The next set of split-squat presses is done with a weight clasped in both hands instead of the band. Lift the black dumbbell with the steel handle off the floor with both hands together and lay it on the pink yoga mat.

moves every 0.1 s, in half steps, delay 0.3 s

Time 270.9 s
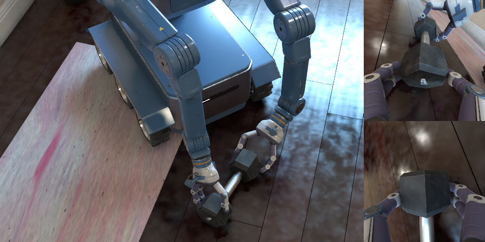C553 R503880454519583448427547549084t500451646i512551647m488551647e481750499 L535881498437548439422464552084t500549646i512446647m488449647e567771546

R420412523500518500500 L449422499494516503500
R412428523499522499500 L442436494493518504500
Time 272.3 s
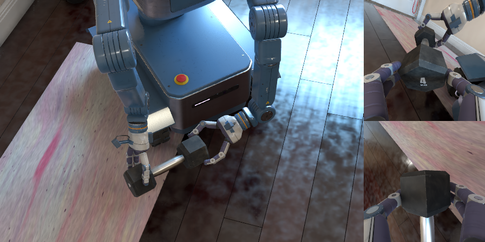C553 R444857472495583445456548576084t500452646i512552647m488552647e445729485 L492859496412532465454465582084t500548645i512446647m488448646e546759536

R445554538497512500500 L454556516497508506500
R467560529500508500500 L471560516498504504500
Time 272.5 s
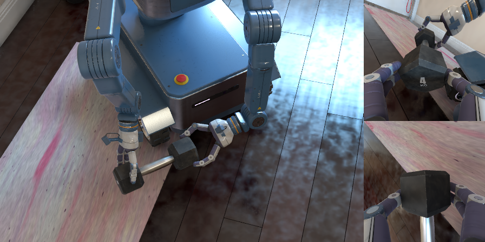C553 R434860477490583446462547579084t500452646i512553647m488552647e435734483 L484862497409529469460465584084t500548646i512446647m488448646e542765537

R485550519 L488550517
R494530514 L495530513
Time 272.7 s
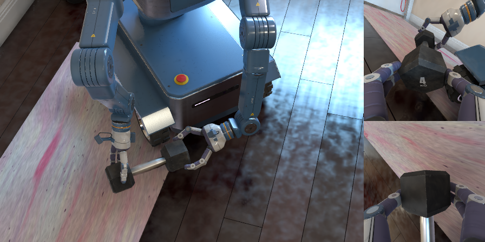C553 R427866481488583446466548581084t500452646i512553647m488552647e429741483 L478868499408527473465465587084t500548646i512446647m488448646e540773540

R497514508 L498514507
R498506507 L498506507
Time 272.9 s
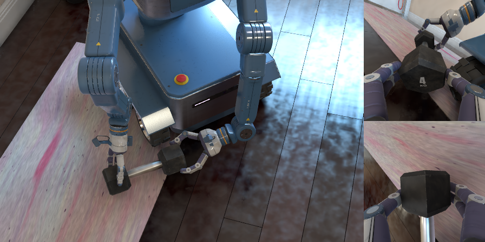C553 R424874483486583447468547582084t500452646i512553647m488553647e431749484 L476876500407526475466464587083t500547646i512446647m488447646e538783545

R500498506 L500502508500500500500
R500498506
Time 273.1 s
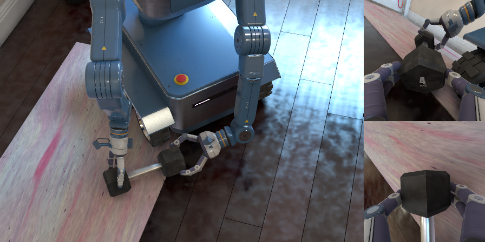C553 R424878484486583446468547582084t500452646i512553647m488553647e434754484 L475880501407526474466465587083t500547646i512446647m488447646e537790550

hold
hold
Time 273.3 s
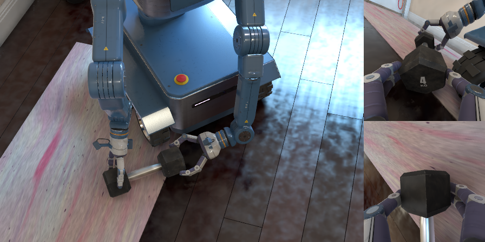C553 R424879484486583446468548582084t500451646i512552647m488552647e436756485 L475880501407525474466465588084t500548645i512447647m488448646e537792552

R501484504 L501486504500500500500
hold
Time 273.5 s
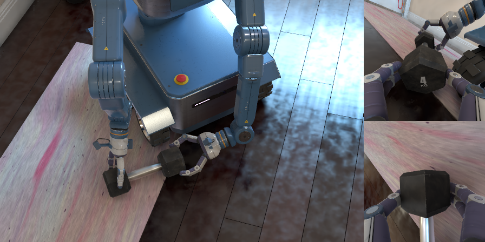C553 R424879484486583446468548582084t500451646i512552647m488552647e436756485 L475880501407525474466465588084t500549645i512447647m488449646e537792552

hold
hold
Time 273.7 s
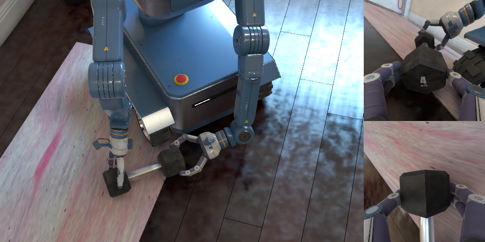C553 R424879484486583446468548582084t500451646i512552647m488552647e436756485 L475880501407525474466465588084t500549645i512447647m488449646e537792552

hold
R501482504 L501484504
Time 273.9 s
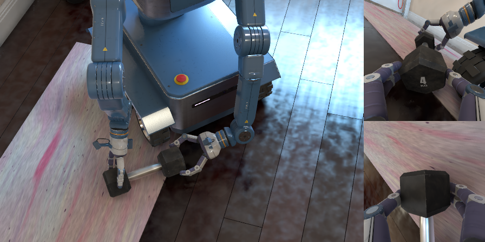C553 R424879484486583446468548582084t500451646i512552647m488552647e435756484 L475880501407526474466465587083t500548645i512447647m488448646e537791550

hold
hold
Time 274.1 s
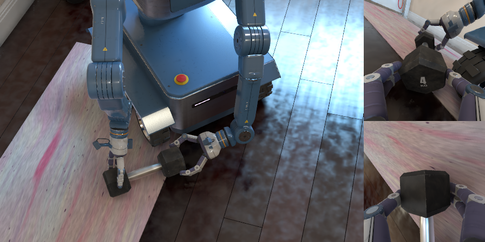C553 R424879484486583446468548582084t500451646i512552647m488552647e435756484 L475880501407526474466465587083t500548645i512447647m488448646e537791550

R500484503
hold
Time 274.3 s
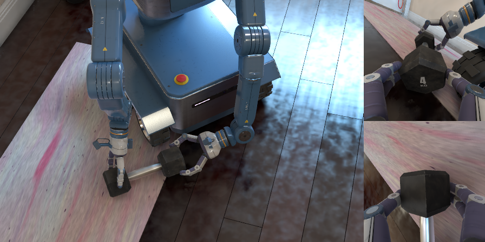C553 R424878484486583446468547582084t500451646i512552647m488552647e435755484 L475880501407526474466465587083t500548645i512447647m488448646e537790550

R501480504 L501484504
L501484504500500500500
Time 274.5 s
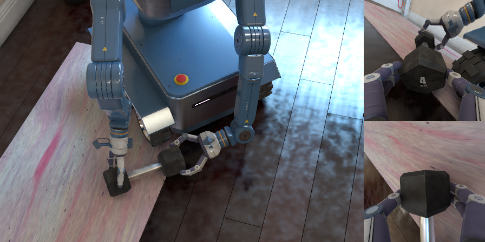C553 R424878484486583446468547582084t500451646i512552647m488552647e435755484 L475880501407526474466465587083t500548646i512447647m488448646e537790550

hold
hold
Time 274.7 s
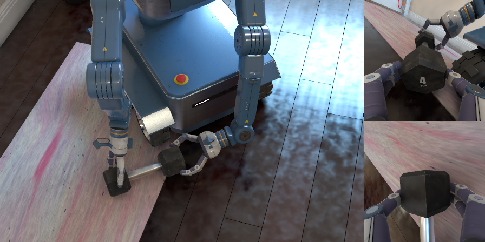C553 R424878484486583447468547582084t500451646i512552647m488552647e435755484 L475880501407526474466465587083t500548646i512447647m488448646e537790550

hold
R499498499t500523498i500478499m500478499 L499494501t500475497i500521500m500522500
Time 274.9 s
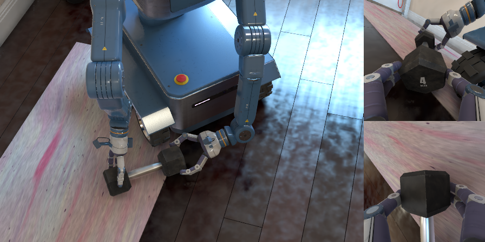C553 R424878485486583447468547582084t500451646i512552647m488552647e435755484 L476879501407527475466464587083t500548645i512447647m488448646e538789549

Rt500508500i500493500m500493500 Lt500491500i500507501m500507501
Rt500499500i500501500m500501500 Lt500501500i500499500m500499500
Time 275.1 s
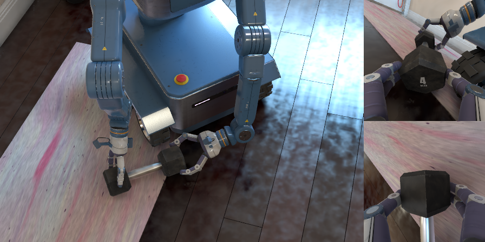C553 R424878485486583447468547582084t500451646i512552647m488552647e435755484 L476879501407527475466464587083t500548646i512447647m488448646e538789549

Rt500497500i500503500m500503500 Lt500503500i500497500m500497500
Rt500495500i500504500m500504500 Lt500505500i500495500m500496500
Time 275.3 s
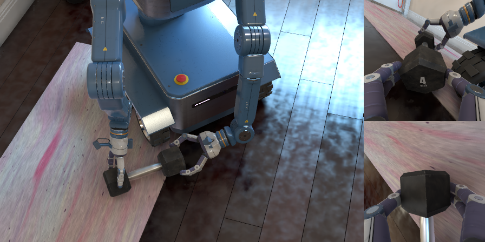C553 R424879484486583446468547582084t500451646i512552647m488552647e435755484 L475880501407526475466465587084t500548646i512447647m488448646e537790550

Rt500480499i500516500m500516500 Lt500515500i500488500m500489500
Rt500480499i500513500m500514500 Lt500512499i500492499
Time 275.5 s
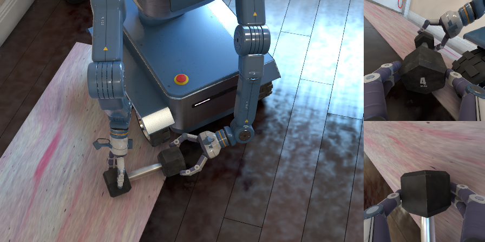C553 R424878484486583446468548582088t500450646i512555647m488555647e435756484 L475879501407526474466465587087t500550646i512446647m488446646e537790550

Rt500486499m500509500 Lt500508499i500498499m500497500
Rt500496500 Lt500502500
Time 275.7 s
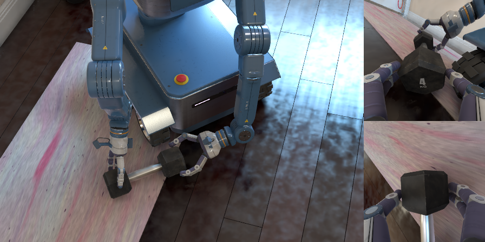C553 R424878484486583446468548582091t500447646i512556647m488556647e435755484 L475879501407526474466465587090t500551646i512444647m488444646e537790550

Li500501500
Rt500501500m500499500
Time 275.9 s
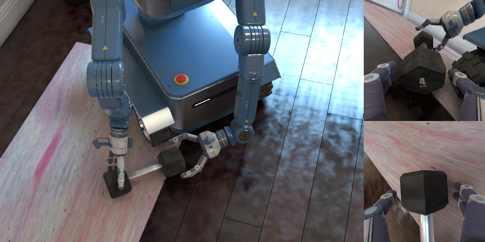C553 R424878484486583446468548582121t500431646i512568647m488569647e435755484 L475879501407526475466465587109t500562645i512436647m488436646e537790550

hold
hold
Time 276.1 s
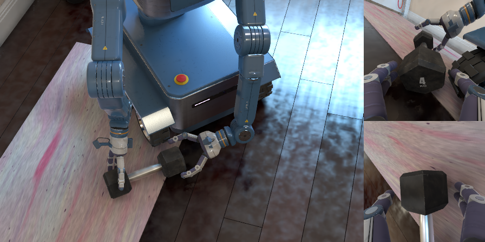C553 R424878484486583446468548582123t500429646i512569647m488570647e435755484 L475879501407526475466465587108t500563645i512438646m488437646e537790550

hold
hold
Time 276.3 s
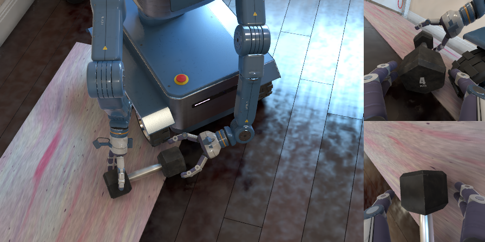C553 R424878484486583446468548582122t500429646i512569647m488569647e435755484 L475879501407526475466465587108t500563646i512438646m488438646e537790550

hold
L501494504
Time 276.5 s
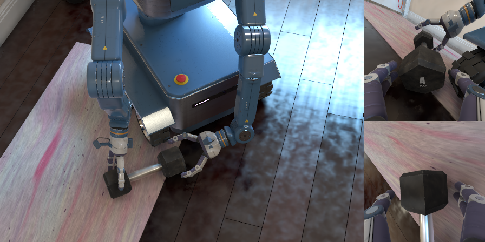C553 R424878484486583446468548582122t500430646i512569647m488569647e435755484 L475879501407526475466465587108t500563646i512438646m488438646e537790550

R500502506 L507500507
R501500510 L517506509
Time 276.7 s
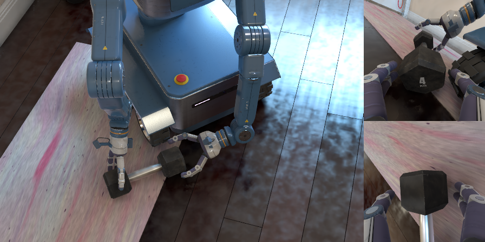C553 R424878484486583446468548582122t500430646i512569647m488569647e435755484 L475879501407526475466465587108t500563646i512438646m488438646e537790550

R504478518 L534496504
R504450524 L551478496
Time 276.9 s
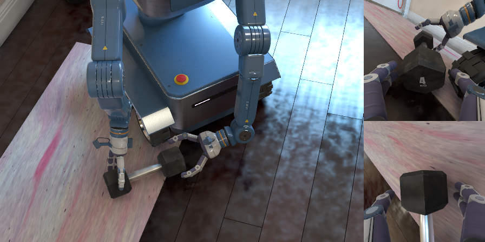C553 R424878484486583446468548582122t500430646i512569647m488569647e435755484 L476879501407526475466465587108t500563646i512438646m488438646e537790550

R499424525 L566456482
R494408520 L572444471
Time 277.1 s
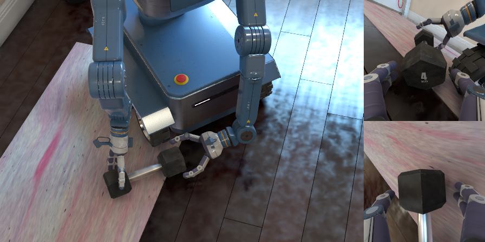C553 R424878485486583446468548582122t500430646i512569647m488569647e436756485 L477881502407526475466465587108t500563646i512438646m488438646e538792551

R487402507 L566432465
R479404492 L558424465
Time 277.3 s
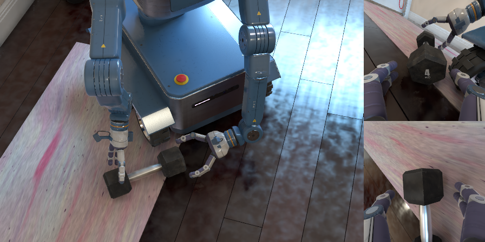C553 R425871488486583446468548582122t500430646i512569647m488569647e434753484 L484878500407526474466465587108t500563646i512438647m488438646e541790550

R478420485 L552416467
R478438485497500500500 L549414470
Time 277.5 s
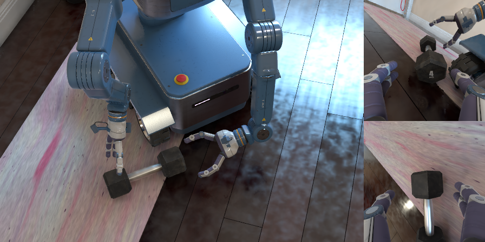C553 R424862490486583446468547582122t500430646i512569647m488569647e426745484 L492873496407526474466465587108t500563646i512438647m488438646e545784547

R483462491 L540424476
R492484497 L527440485
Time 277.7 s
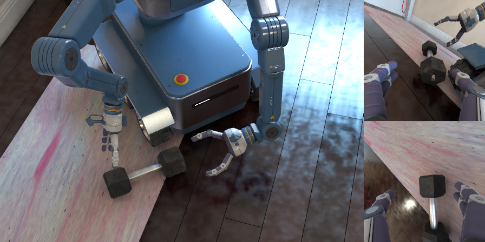C553 R422852489486583446468547582122t500430646i512569647m488569647e406736488 L498865493407526474466465587108t500563646i512438647m488438646e549777543

L516464493
L504484499
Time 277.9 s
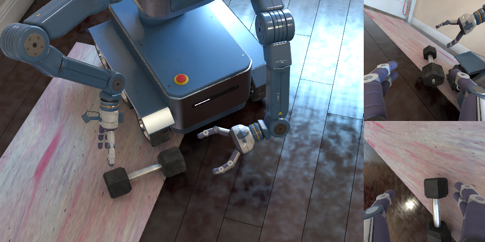C553 R420847487486583446469548582122t500430646i512569647m488569647e384735501 L503856489407526474466465587108t500563646i512438647m488438646e552768540

hold
hold
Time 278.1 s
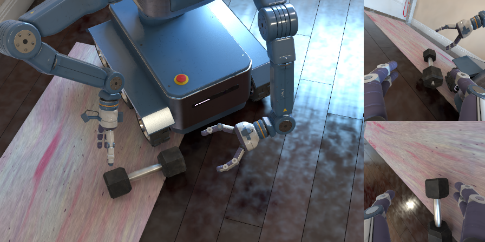C553 R420846487486583446468548582122t500430646i512569647m488569647e378736506 L505852488407526474466465587108t500563646i512438647m488438646e553762538

hold
hold
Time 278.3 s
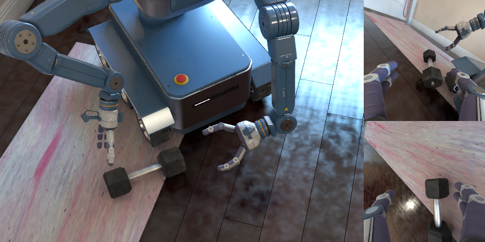C553 R420846487486583446468548582122t500430646i512569647m488569647e379736505 L506851488407526474466465587108t500563646i512438647m488438646e554761538

hold
R494494500
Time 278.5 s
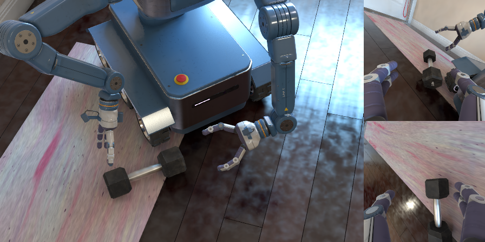C553 R420846487486583446468548582122t500430646i512569647m488569647e379736505 L506851488407526474466465587108t500563646i512438647m488438646e554761538

hold
hold
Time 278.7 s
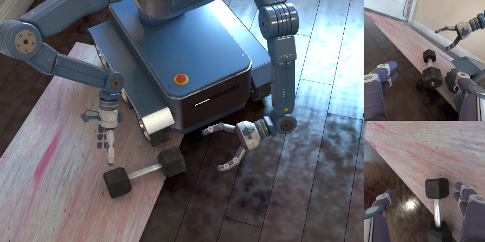C553 R420846487486583445468548582122t500430646i512569647m488569647e379736505 L506851488407526475466465587108t500563646i512438647m488438646e554761538

hold
hold
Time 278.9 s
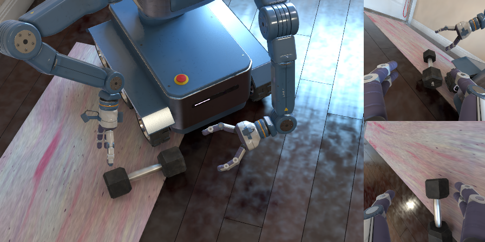C553 R420846487486583445468548582122t500430646i512569647m488569647e378736506 L506851488407526475466465587108t500563646i512438647m488438646e554761538

hold
hold
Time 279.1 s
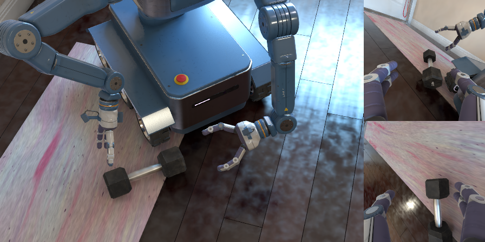C553 R420846487486583445468548582122t500430646i512569647m488569647e378736506 L506851488407526475466465587108t500563646i512438647m488438646e554761538

hold
hold
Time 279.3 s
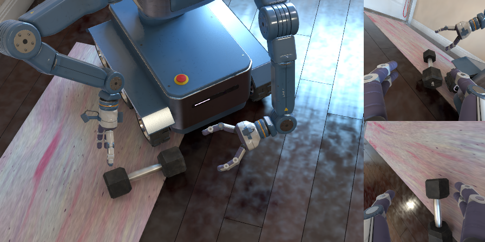C553 R420846487486583445468548582122t500430646i512569647m488569647e378736506 L506851488407526475466465587108t500563646i512438647m488438646e554761538

hold
hold
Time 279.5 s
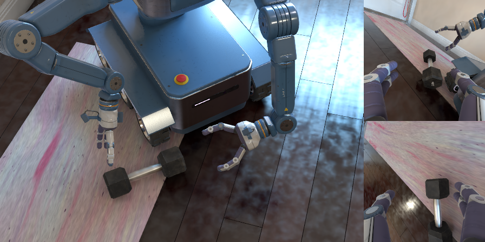C553 R420846487486583445468548582122t500430646i512569647m488569647e378736506 L506851488407526475466465587108t500563646i512438647m488438646e554761538

hold
hold
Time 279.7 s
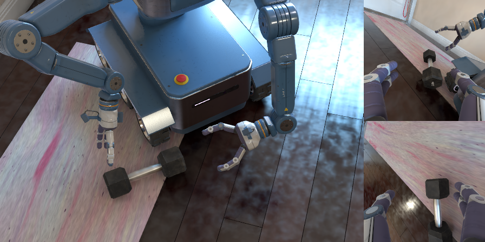C553 R420846487486583445468548582122t500430646i512569647m488569647e378736506 L506851488407526475466465587108t500563646i512438647m488438646e554761538

hold
hold
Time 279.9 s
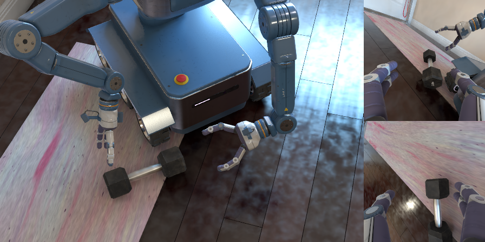C553 R420846487486583445468548582122t500430646i512569647m488569647e378736506 L506851488407526475466465587108t500563646i512438647m488438646e554761538

hold
hold
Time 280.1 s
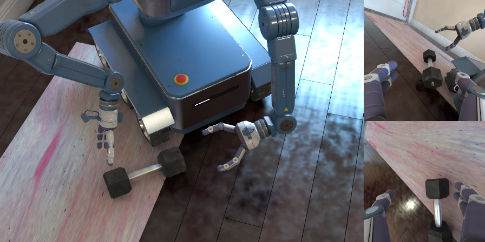C553 R420846487486583445468548582122t500430646i512569647m488569647e378736506 L506851488407526475466465587108t500563646i512438647m488438646e554761538

hold
hold
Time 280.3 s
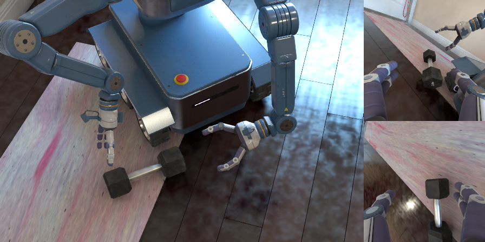C553 R420846487486583445468548582122t500430646i512569647m488569647e378736506 L506851488407526475466465587108t500563646i512438647m488438646e554761538

done
